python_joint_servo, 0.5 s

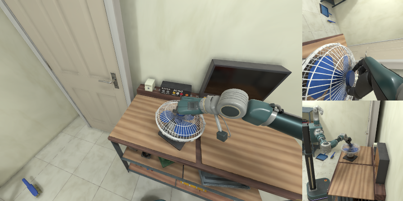R joints 104 89 -101 135 84 -42 -39, 441 -211 217, 58 -12 -81, 23 97 2, 29, tips 11 17 124, 13 77 124, 6 45 63, -10 43 56, -22 42 51. Torso joints 716. Base. Camera 128 -15 595, 74 -10 -67, -14 -99 0
arm.servo_j([1.811, 1.561, -1.756, 2.361, 1.474, -0.736, -0.685])
arm.gripper.move(0.029)
arm.move_thumb(0.011, 0.017, 0.124)
arm.move_index(0.013, 0.077, 0.124)
arm.move_middle(0.006, 0.045, 0.063)
arm.move_ring(-0.010, 0.043, 0.056)
arm.move_little(-0.022, 0.042, 0.051)
torso.move(0.716)
base.move(0.000, 0.000, 0.000)

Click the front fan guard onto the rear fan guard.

arm.servo_j([1.806, 1.566, -1.747, 2.364, 1.472, -0.733, -0.682])
arm.gripper.move(0.013)
arm.move_thumb(0.014, 0.030, 0.122)
arm.move_index(0.016, 0.065, 0.123)
torso.move(0.714)
